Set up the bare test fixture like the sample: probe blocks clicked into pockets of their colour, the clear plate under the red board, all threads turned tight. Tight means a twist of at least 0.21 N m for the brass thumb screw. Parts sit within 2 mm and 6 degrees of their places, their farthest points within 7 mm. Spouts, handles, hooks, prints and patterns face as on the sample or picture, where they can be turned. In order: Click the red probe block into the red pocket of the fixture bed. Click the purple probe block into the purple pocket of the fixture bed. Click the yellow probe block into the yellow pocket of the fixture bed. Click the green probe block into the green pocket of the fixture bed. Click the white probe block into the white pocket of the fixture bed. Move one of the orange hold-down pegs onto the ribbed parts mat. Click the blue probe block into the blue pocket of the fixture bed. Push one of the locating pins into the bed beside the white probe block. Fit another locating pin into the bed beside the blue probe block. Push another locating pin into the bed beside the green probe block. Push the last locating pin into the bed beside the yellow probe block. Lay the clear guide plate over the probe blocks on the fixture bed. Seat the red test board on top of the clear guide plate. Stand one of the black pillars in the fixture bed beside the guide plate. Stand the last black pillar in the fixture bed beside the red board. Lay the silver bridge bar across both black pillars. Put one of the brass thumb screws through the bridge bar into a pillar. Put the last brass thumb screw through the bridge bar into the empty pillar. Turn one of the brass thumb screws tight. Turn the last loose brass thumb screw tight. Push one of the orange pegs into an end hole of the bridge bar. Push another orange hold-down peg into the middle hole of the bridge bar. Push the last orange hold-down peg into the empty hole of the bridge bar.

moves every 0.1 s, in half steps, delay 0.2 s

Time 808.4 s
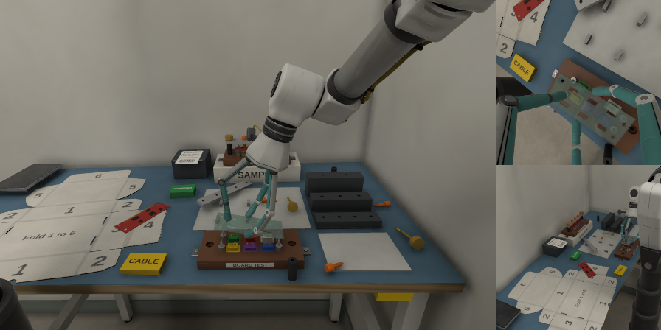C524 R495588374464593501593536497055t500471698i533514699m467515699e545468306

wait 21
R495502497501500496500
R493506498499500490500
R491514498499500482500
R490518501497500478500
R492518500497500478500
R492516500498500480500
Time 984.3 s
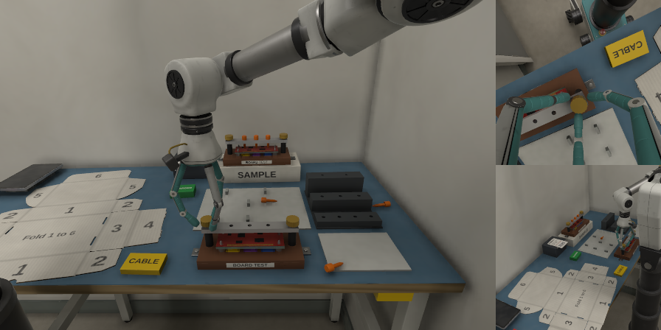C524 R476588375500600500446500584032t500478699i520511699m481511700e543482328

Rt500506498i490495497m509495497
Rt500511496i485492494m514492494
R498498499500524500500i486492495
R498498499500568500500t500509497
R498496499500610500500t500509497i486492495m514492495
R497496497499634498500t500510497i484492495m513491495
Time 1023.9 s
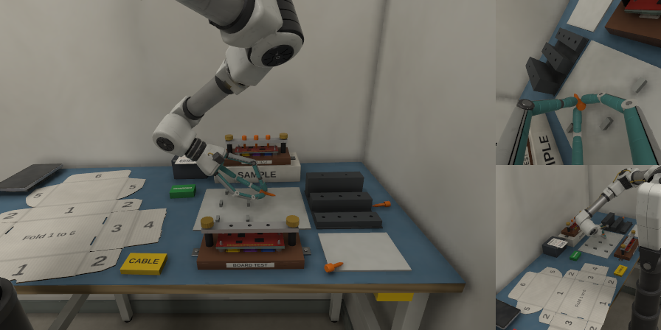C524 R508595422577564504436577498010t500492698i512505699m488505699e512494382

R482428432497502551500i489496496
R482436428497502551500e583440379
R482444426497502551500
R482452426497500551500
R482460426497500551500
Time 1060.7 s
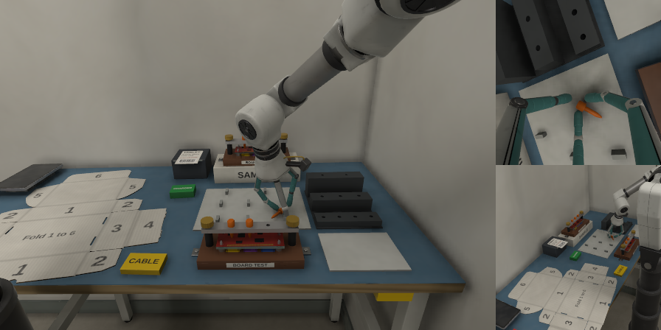C524 R522604411523593530424536446026t500481699i517509699m483510699e543480331

R500472500492516515500
R501474502486522523500
R501478504483526528500
R502480508481530529500
R502482508480532529500e498494520
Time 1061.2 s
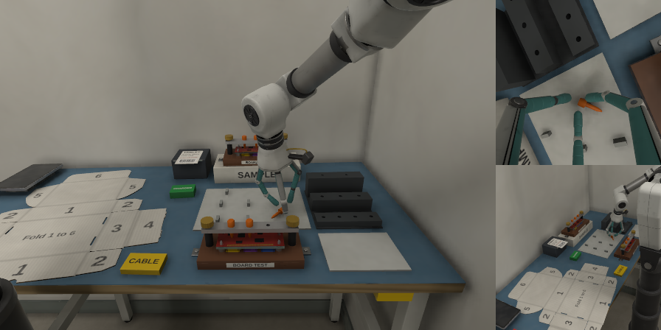C524 R522600410516596523416526452028t500480699i518510699m482510699e543478330

R502486508478534530500e496500522
R504488507477534528500
R504488507475534526500
R504490507474532525500
R502492508474532525500
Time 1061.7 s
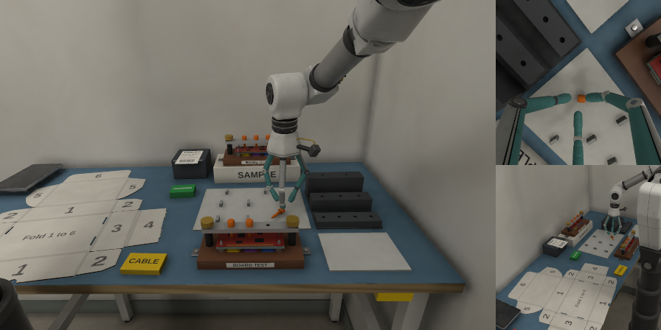C524 R522598411500600506404501471028t500480699i518510699m482510699e543478333

R502494506471534523500
R502494506471534521500
R504496505468532520500
R504496505468532518500
R502498508468532518500
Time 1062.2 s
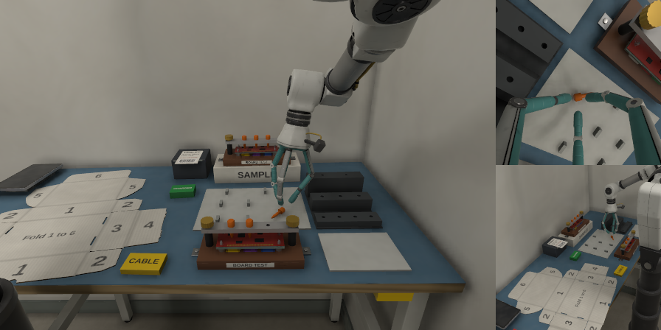C524 R522597411482598488402481496028t500480699i518510699m482510699e540481341

R502498508467532516500
R502500506467530514500
R503502503466528512500
R503502503468526512500
R501500502474520510500
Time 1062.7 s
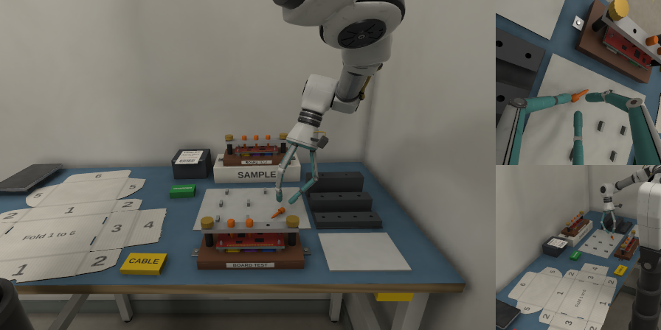C524 R522597412466590472407472523028t500480699i518510699m482510699e535488353

R498498501479516506500
R498498499
hold
hold
hold
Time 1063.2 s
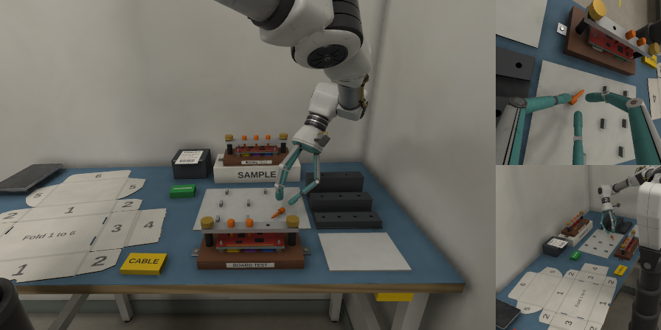C524 R522597412457582463412471539028t500480699i518510699m482510699e527495363

hold
R494502495
R494510493
R491518490500502500500
R490524488
R488524489
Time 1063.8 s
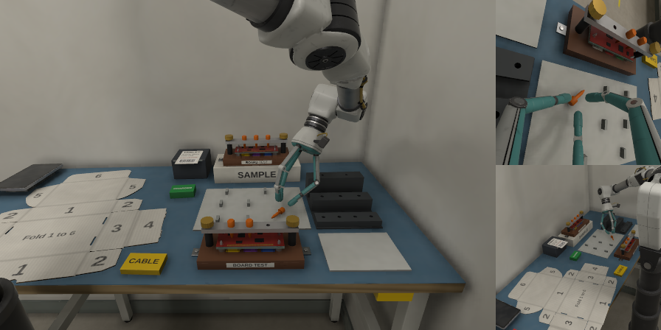C524 R522598412457582463412472539028t500480699i518510699m482510699e527496363

R491524490
R491518492
R494512493
hold
hold
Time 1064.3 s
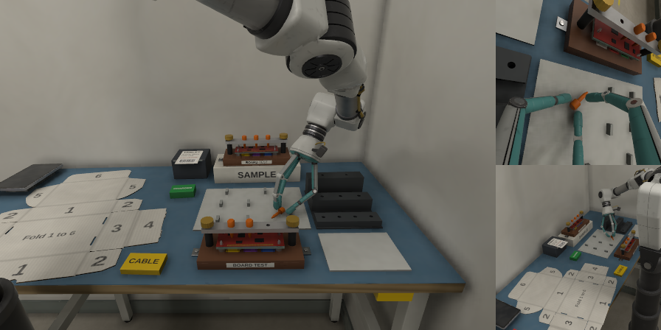C524 R521604411456582463413471540028t500480699i518510699m482510699e525499363

R495498497m500501500
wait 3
Rt500502500i498499500m502499500
Rt500504500i496498500m504498500
hold
Rt500504500i496498500m504497500
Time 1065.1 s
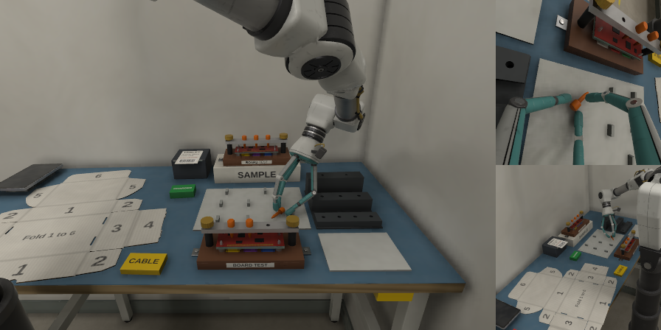C524 R520604410456582463413472540026t500481699i517510699m483510699e525499363

Rt500504500i496498500m504497500
Rt500504500
Rt500501500m503498499
Rt500505498i494497498m508495497
R497494497t500508497i490494496m512492495
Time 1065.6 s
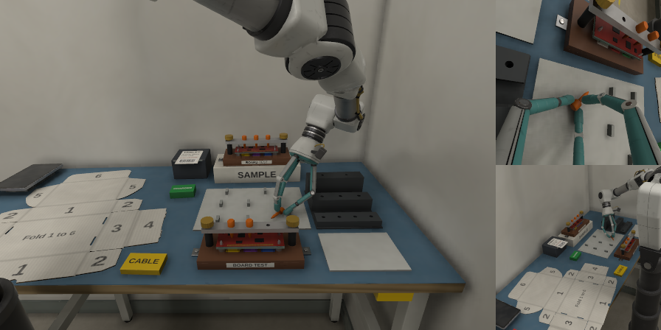C524 R520604410456582463413472540015t500486700i511507699m488508700e525499363

R496486495504500499500m510492495
R498474492506498498500i494496497m509492496
R495456485514496498500t500507498i496498499m507493497
R494442479522492496500m506493498
R489430470532490495500m506492497
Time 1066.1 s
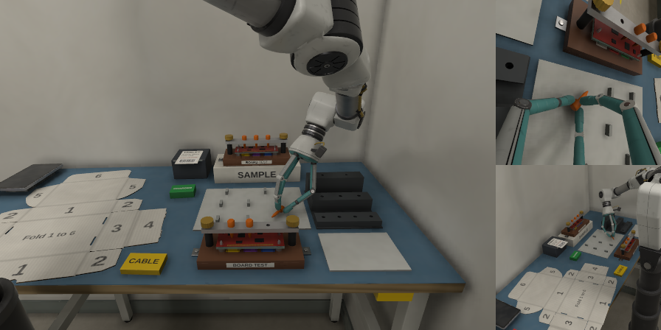C524 R520602410457583464412471539011t500486699i508505698m490508699e527498362

R486424460539486492500i495497498m507491497
R482424455543484491500t500508498i494496498m509491496
R481428451543484489500t500509497i493496497m510490495
R479436450543482489500t500510497m511490495
R479442450542482487500
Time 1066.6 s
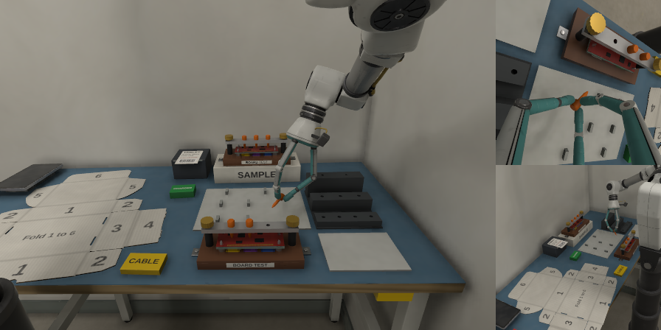C524 R519590405464592482408469524011t500486699i508505698m489507699e540483340

R479448446544482487500
R479454444543482485500m510489495
R479460444541482483500
R479466444541482483500
R479470444540482482500t500508497i495496498m509490496
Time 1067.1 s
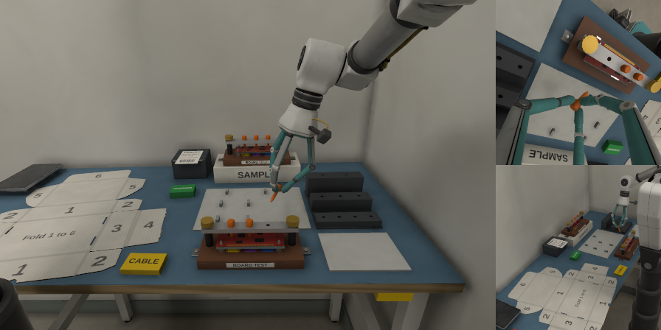C524 R516580396475597508403475503011t500487699i507505698m489507699e545470314

R479476444540482482500t500507498i497497499m508491497e481452395
R479480444540482480500i498498499m507491497e476458401
R477484444539482478500
R478488446539482476500
R478494446539482476500
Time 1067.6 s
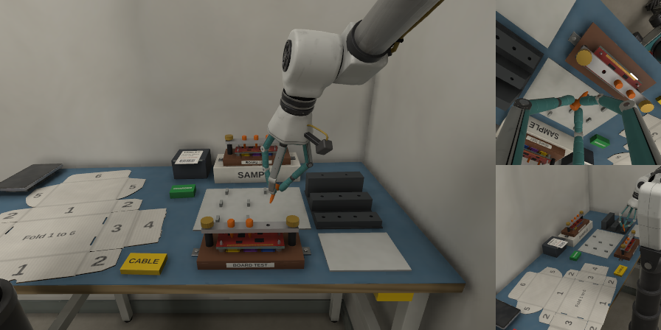C524 R514575387486594532402491485011t500486699i508505698m489507699e543459292

R478498448536482474500
R479502450536484473500
R480504454536484473500
R482508460536486473500e440560384
R483516465532488474500i498499499e431578383
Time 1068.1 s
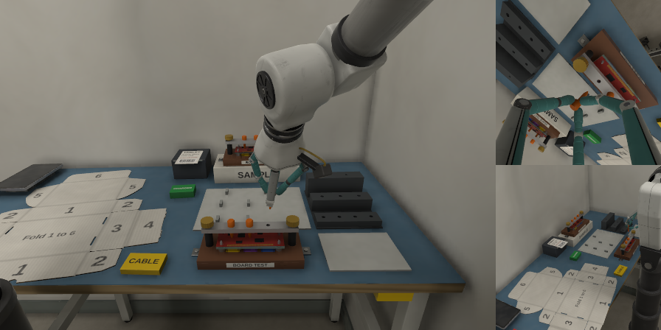C524 R511574377498583555405514474011t500486699i508505698m489507699e536454275

R486522473527490477500
R487526483518492484500e448566432
R491524492e465550458
Re482530480
hold
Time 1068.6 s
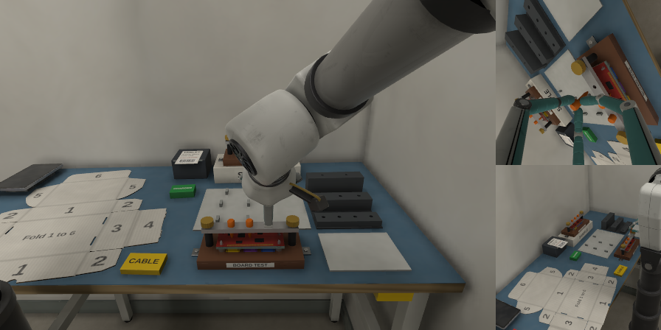C524 R509576372505570571411535472012t500486699i508505698m489507699e523469253

hold
Rt500508497i499498499
hold
hold
hold
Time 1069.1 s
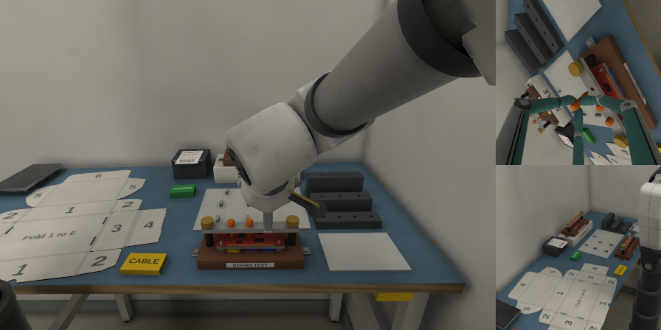C524 R509578372505570571411536471012t500486699i508505698m489507699e520473250

hold
R499500502e507496508
Re507496508
Ri499499500m508491496
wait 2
R497502503498500501500
R497504503497500503500
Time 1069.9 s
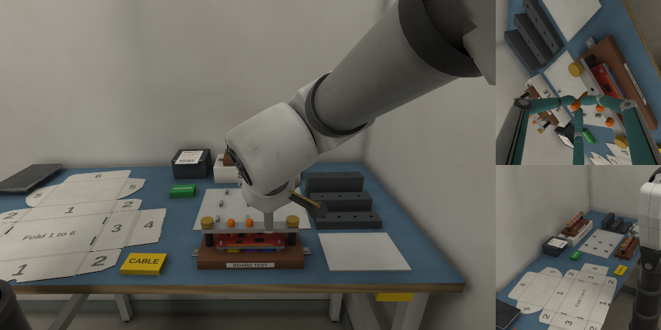C524 R509578372505570571411535471012t500486699i509505698m489507699e520473251

R496508501495500506500
R496508501495500506500
R498508501495500506500e516490518
R498508501e513494515
R498508501e508500512
